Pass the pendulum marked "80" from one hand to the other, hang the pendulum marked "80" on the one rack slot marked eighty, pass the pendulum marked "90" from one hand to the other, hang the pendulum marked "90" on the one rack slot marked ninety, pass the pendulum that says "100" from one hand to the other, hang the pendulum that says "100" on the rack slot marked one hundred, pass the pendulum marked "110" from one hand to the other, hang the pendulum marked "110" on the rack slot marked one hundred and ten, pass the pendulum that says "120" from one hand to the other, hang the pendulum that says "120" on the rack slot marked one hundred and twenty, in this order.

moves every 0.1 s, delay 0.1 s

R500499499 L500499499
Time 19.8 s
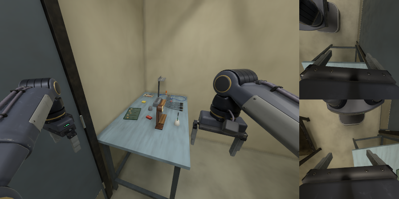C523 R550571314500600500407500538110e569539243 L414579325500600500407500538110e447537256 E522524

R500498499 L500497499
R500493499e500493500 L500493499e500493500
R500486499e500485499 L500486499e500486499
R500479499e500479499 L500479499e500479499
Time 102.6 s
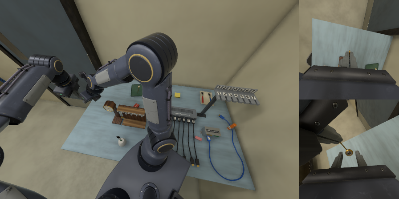C552 R404618345438577515546520586040e498528303 L393608345484597517510484598002e404556256 E447553

R518480507501496498500 L503500491502505502500
R525483519503491496500 L506501484504509504500
R530494532504488494500 L511504478505513506500
R532505539504486493500 L515507475506516507500e492483462
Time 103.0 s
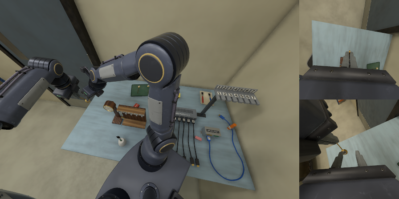C552 R410611348439578513541518589040e504528304 L394609342483596521517482597002e403553251 E447553

R533512540504485492500 L519509476507517507500e494485464
R535516540504485492491 L523511478507518507500
R536518538504485492500 L526512481506518507500
R536519536504485493500 L526512484506518507500
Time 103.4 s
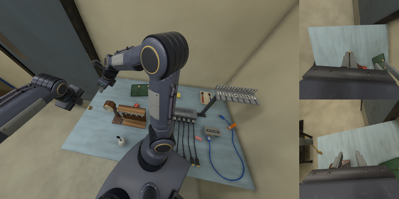C552 R424615365446584505523509597040e504530311 L401612333479592534541476588002e401545236 E447553

R536520536504485493500 L527513486507517507500
R537522535505485493500 L528514487507517508500
R538523534505485492500 L529515489507518508500
R538523533505485492500 L529514491506518507500
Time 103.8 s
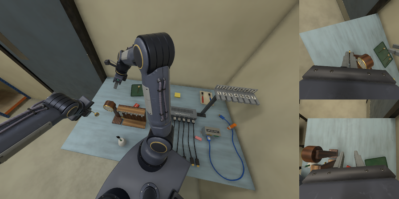C552 R439624380455589499503502600031e498533320 L412618327480585548564474572002e403541228 E447553

R539523533504485492500 L529514492506518507500
R540524532504485493500 L530515493507517508500
R540525532504485493500 L530516494507517508500
R539525531505485493500 L531516496507518507500e502501510
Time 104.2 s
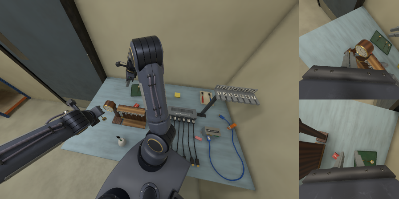C552 R455634394465594495481498598031e493540331 L424625324484578560583477551002e406539227 E447553

R540526531505485492500 L531517497507518507500e497506515
R539526530505485492500 L531518498507518507500
R540527530505485492500 L530518500507518508500
R540527529504485492500 L530517502507518508500
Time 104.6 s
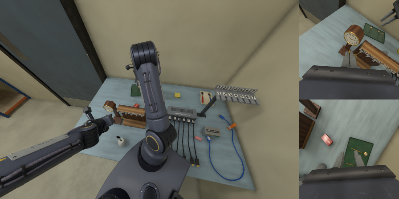C552 R471645407476597495460495592031e491548342 L437632323493571570595482527002e406541232 E447553

R540528529504485492500 L530517505507518508500
R539528528505485493500 L529518507507518507500
R539528527505485493500 L526518510507517507500
R539529527505485492500 L523517512507516507500
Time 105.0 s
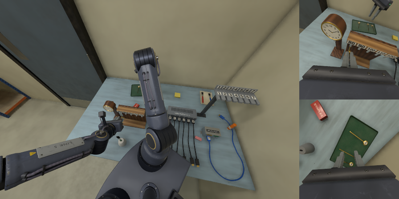C552 R490658420489599497438496579031e493562355 L450641325506563578600493498002e400552247 E447553

R537530527505486493500 L516513513505512505500
R534530524504487493500 L510510511503508503500
R526524518503489495500 L506506508
R517517512503492496500 L503505506501502501500
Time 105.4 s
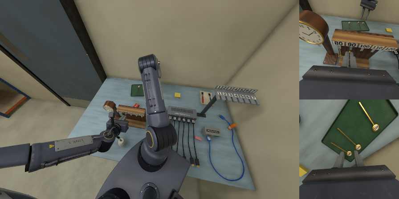C552 R503670430498600500425498567031e495572361 L456646330514559580599500483002e398558253 E447553

R509508506 L501502503
R503502500501499499500
hold
hold
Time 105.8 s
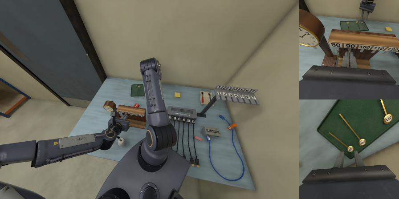C552 R507675433502600502421500561031e497577364 L457647332515558580598501481002e398560256 E447553

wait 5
R500499499 L500501499
L501504499
L501505500
L501504501
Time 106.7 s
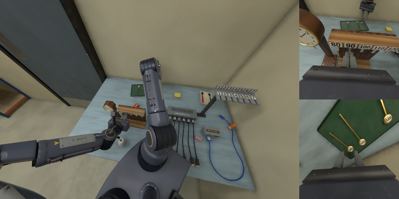C552 R507675433502600503421500561031e497577364 L457648332515558580598501481002e398561256 E447553

L501503502
L501501503
L501501503
L501500503
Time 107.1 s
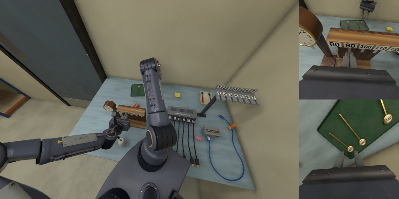C552 R507675433502600503421500561031e497577364 L457649334515558580598501481002e398563258 E447553

L501500502
hold
hold
hold
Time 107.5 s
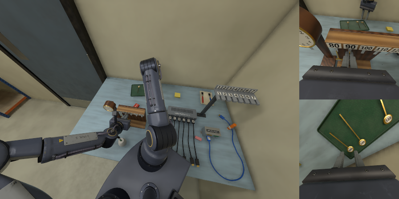C552 R507675433502600503421500561031e497577364 L457650335515558580598501481002e398563259 E447553

R498504500 L500499500500500500514
R497510501
R497512501500499500500
R497511500
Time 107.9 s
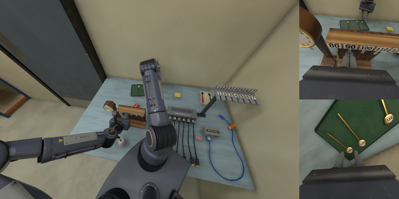C552 R507677434502600502421500561031e496578365 L457650335515558580598500481002e398563259 E447553

R498509499
R499507498
R500503498
hold
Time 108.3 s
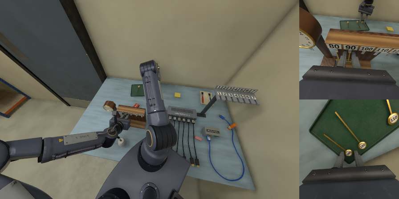C552 R506681434502600503420500560031e496581366 L457650335515558580598501481016e398563258 E447553

R500500499
hold
R500500499500500500469
hold
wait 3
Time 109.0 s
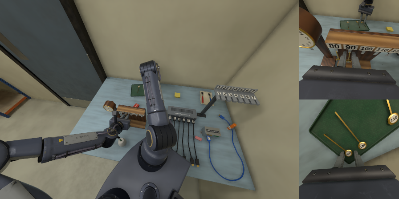C552 R506681434502600502420500560024e496582366 L457650335515558580598500481016e398563259 E447553

hold
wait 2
R501491498 L499497490
R499480497500501501500 L497493482500499500500
R489469491498506504500 L492487478500494499500
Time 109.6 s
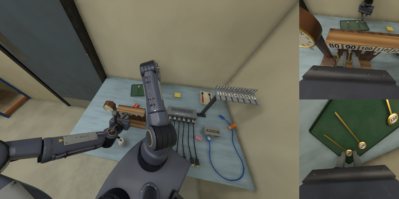C552 R506679434502600502420500560023e496579365 L457649333515559580598500481016e398561256 E447553

R478465483494510507500 L487483479500489497500
R469465477492513510500 L482479481500485496500
R464466474491514511500 L478476483500483496500
R462468472492514511500 L476473485499482496500
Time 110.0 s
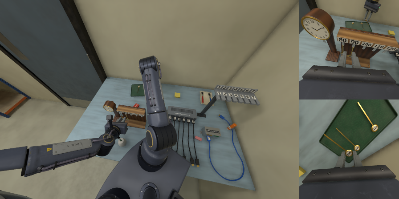C552 R496666427491599495430497571023e496569360 L451642325504558581600496498016e399553248 E447553

R461469470492514511500 L475472487499482496500
R462471470491514511500 L475472489499482496500
R461471470491514511500 L474473490499482496500
R460472470491514511500 L474472492500482496500
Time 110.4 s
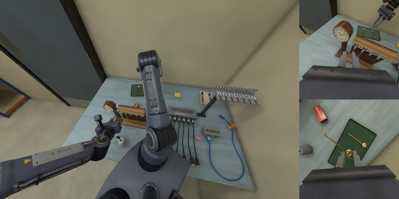C552 R482656418476596488444496583023e495562355 L442632321489559580598491520016e403545238 E447553

R460473469492514511500 L474472494500482496500e510486474
R461475469492514511500 L474472496499482496500e509489477
R460475469491515511500 L474472496499482496500e508491479
R460475469491514511500 L474472498499482496500
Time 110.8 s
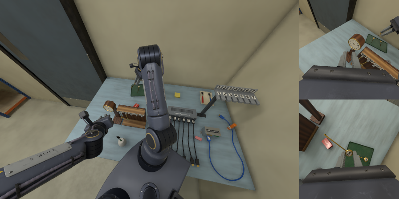C552 R466645406459590484462499593023e496552348 L431621319473561574589486544016e407538226 E447553

R459475468492514512500e503481480 L473472500499481496500
R461477468492514511500 L474473502499482496500
R461477467492515511500 L474473503500482496500
R461478467492514511500 L475474505500482496500
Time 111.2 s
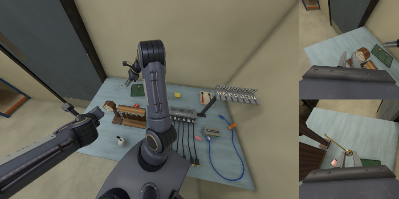C552 R449635394442580484482506598023e498545339 L420610319459564564574482565016e410536221 E447553

R461478467492514511500 L475474507500482496500
R461479466491514511500 L476475511499482496500
R462479466491514511500 L477476514499482496500
R463480466492514511500 L479478518499482496500
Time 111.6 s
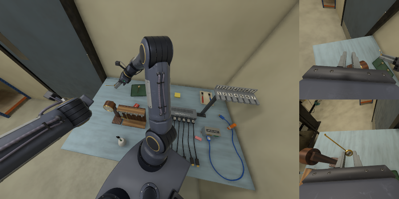C552 R433627381428568489500517599023e502538331 L410600323448568552553478582016e410536224 E447553

R464479465492514511500 L481481521500482496500
R464480463492514511500 L484484525500482496500
R465480462492514512500 L487488527500482496500
R468482461492514511500 L492493529500482497500
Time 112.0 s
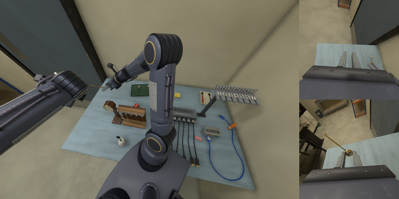C552 R416618365416553499518531593023e507534324 L401591333441573535527477593016e412541241 E447553

R473483462492514510500 L496497528500483497500
R482488469494511508500 L499499522500488498500
R489491477496507506500 L500500515500492498500
R495495488
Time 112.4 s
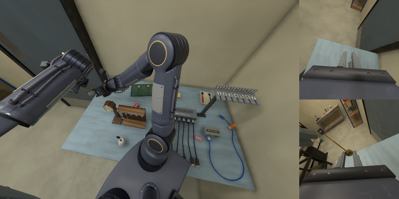C552 R406613352410542509529543586023e509533320 L400591344438576522506477597016e417548256 E447553

R498497495499501501500 L500500501500498500500
hold
hold
hold
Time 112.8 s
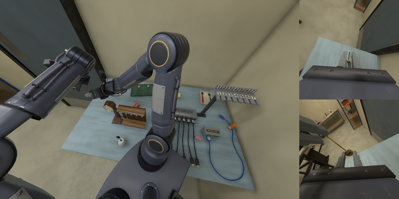C552 R405612350409541510530544585023e509533320 L400591345438576519502477597016e418549258 E447553

hold
hold
L500499498
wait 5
L499507500
L498514503
L495517504
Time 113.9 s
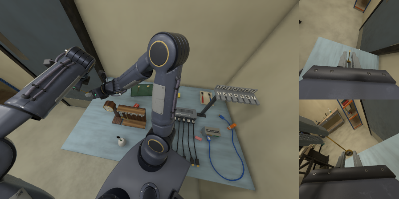C552 R405612350409541510529544585023e509533320 L400592346438576520503477597016e417549258 E447553

L494513502
L496506500
hold
hold
